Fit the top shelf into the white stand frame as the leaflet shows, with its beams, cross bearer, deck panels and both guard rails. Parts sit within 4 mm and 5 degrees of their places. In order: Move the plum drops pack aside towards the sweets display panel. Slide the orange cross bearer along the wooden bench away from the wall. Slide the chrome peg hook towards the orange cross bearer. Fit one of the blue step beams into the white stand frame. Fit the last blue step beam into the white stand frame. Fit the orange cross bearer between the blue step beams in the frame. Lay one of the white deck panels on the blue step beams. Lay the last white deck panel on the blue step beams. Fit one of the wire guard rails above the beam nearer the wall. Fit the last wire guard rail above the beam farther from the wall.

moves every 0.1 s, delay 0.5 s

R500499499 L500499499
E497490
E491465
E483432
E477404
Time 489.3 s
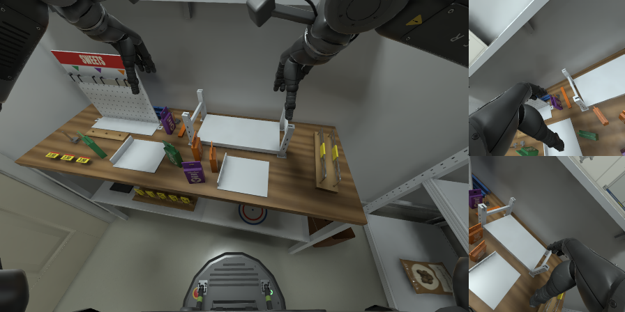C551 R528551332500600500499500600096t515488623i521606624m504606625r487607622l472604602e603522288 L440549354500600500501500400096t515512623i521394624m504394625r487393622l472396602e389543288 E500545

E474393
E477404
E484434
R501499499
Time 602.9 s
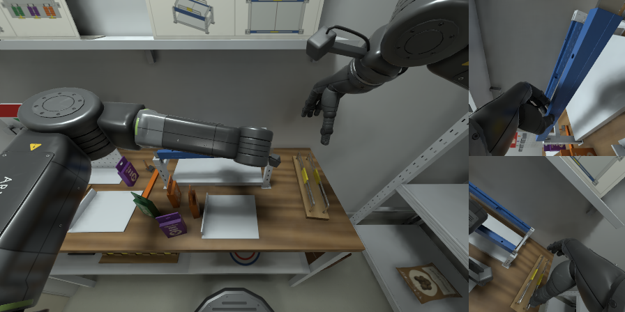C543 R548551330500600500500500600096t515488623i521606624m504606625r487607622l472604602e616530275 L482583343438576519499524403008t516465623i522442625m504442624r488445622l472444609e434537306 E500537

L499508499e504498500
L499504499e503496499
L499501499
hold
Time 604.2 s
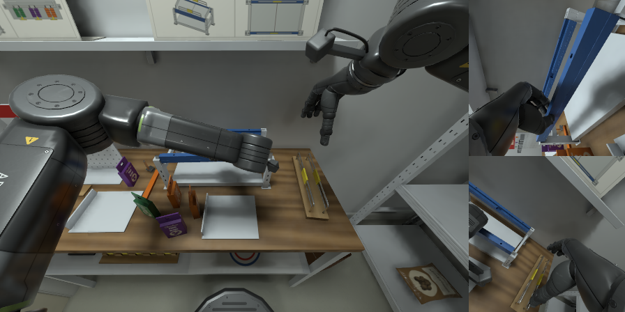C543 R548551330500600500500500600096t515488623i521606624m504606625r487607622l472604602e616530275 L482587343437576519498523403008t516465623i521442625m504442624r488445622l472444609e436532305 E500537

hold
hold
L499500499
hold
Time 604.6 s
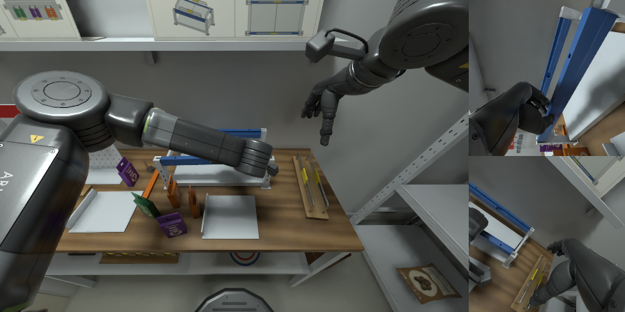C543 R548551330500600500500500600096t515488623i521606624m504606625r487607622l472604602e616530275 L482591343436575519497522403008t516465623i520441625m504442625r488445622l472444609e438531305 E500537

Lt501490497i500509497m500501500
Lt501500500i500501500m500501500
Lt500501500i500499500m500499500r500499500l500499500
Lt500501500i500499500m500498500r500498500l500498500
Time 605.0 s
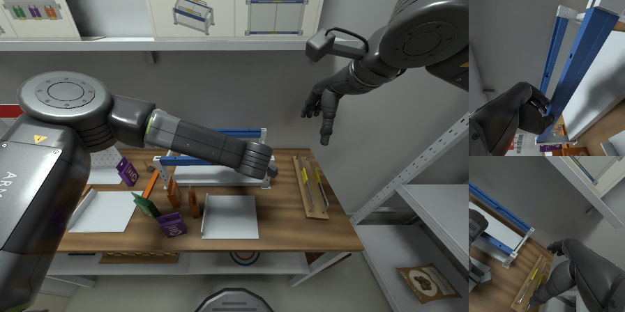C543 R547551330500600500500500600096t515488623i521606624m504606625r487607622l472604602e616530275 L482592343436574519497522402008t516464623i520441625m504442625r488445622l472444609e439531305 E500537

Lt500502500i500498500m500497500r500497500l500497500
Lt500503500i500498500m500497500r500496500l500496500
Lt500509500i500491499m500490500r500489500l501491500
Lt500514501i500486500m501485500r500486500l500483500
Lt500513501i500487500m501486500
Lr500490500l500488500
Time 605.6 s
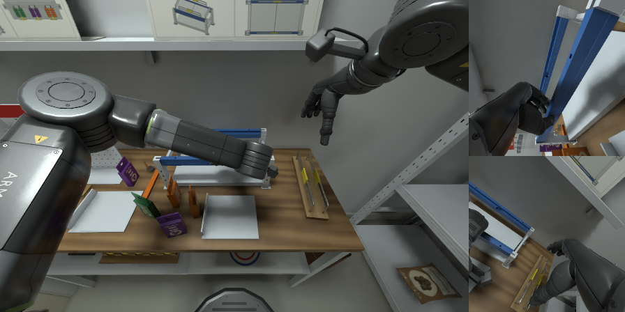C543 R547551330500600500500500600096t515488623i521606624m504606625r487607622l472604602e616530275 L482592343436574519497522402012t515466624i521439625m503440625r488444622l472442609e439531305 E500537

Lt500504500i500497500r500493500
hold
hold
hold
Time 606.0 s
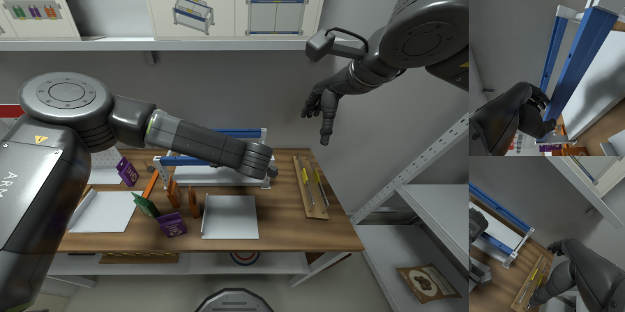C543 R547551330500600500500500600096t515488623i521606624m504606625r487607622l472604602e616530275 L482592343436574518497522402035t515477624i521428625m504427625r488431622l472428610e439531305 E500537

L498496499
L498490499
L492483498499503499500
L481476497499509498500
L466476495498515496500t500495500i500505500m500504500r500504500l500503500
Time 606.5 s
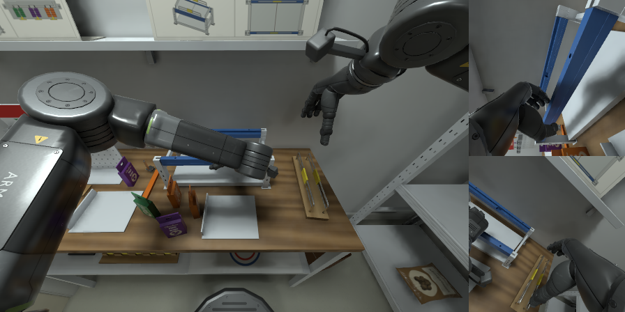C543 R548551330500600500500500600096t515488623i521606624m504606625r487607622l472604602e616530275 L482592343436574518497522402046t515483624i521423625m504422625r488423622l472420610e439531305 E500537

L451479494496521495500e418487471
L442484493495525495500m500504500l500503500e403494456
L439486493494527495500t500497500i500501500m499500500l500503500e400507442
L439489493493528495500t500493499i500503500m500501500e407519430
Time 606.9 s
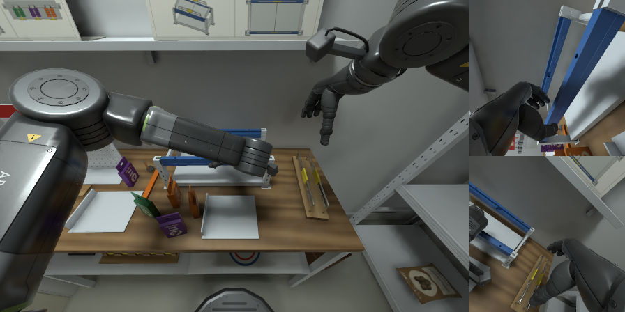C543 R547551330500600500500500600096t515488623i521606624m504606625r487607622l472604602e615530275 L481589343436575519496521402046t515483624i521423625m504422625r488423622l472420610e436529304 E500537

L440491496493528495500t500499500i500501500m500500501e419528423
L445496500493527496500t500502500i500499500m500502500
L449500504493526497500
R503501498 L454503508493526498500m500501500
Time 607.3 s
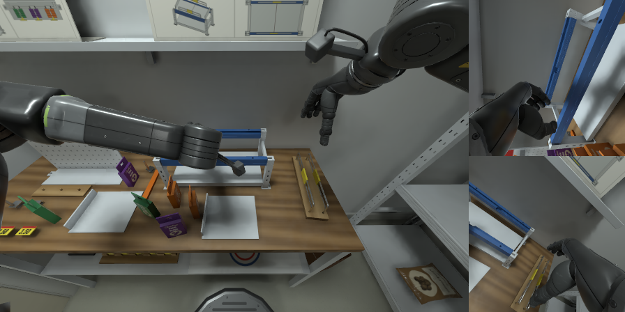C543 R547551330500600500500500600096t515488623i521606624m504606625r487607622l472604602e615530275 L467581342445578529475518405038t515479624i521427625m504426625r488426622l472423610e406524293 E500537

R509505494500498500500 L458506513494525499500
R516510489500497500500 L460510517494524500500
R529519481500495500500 L464516517494525501500
R542527473500492500500 L467521515493527501500
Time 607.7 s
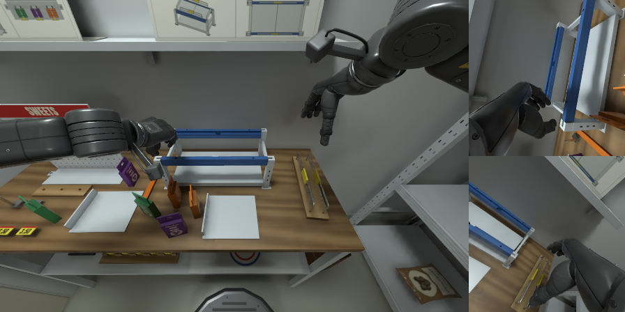C543 R548551330500600500500500600096t515488623i521606624m504606625r487607622l472604602e616530276 L442578341466585540438512422034t515476624i521429625m504427625r488427622l472425610e375534265 E500537

R550533467500490500500 L475529509493527501500
R552534465500490500500 L484535502494526502500e506507518
R551534466500491500500 L493544492495524503500e506508516
R548532467500491500500 L499548485496522503500e504511512
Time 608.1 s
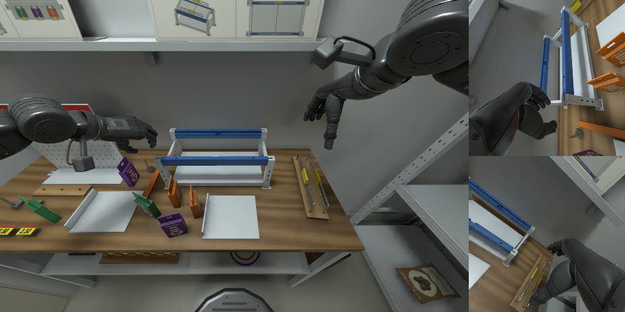C543 R551553328500600500498500600096t515488623i521606624m504606625r487607622l472604602e620532273 L425581346482590541415507447036t515478624i521428625m504428625r488427622l472425610e367542252 E500537

R540526472500492500500 L502550483496518503500e503512509
R529520479499494500500 L502546486497513503500
R516510490 L502529492499507502500
L500514497
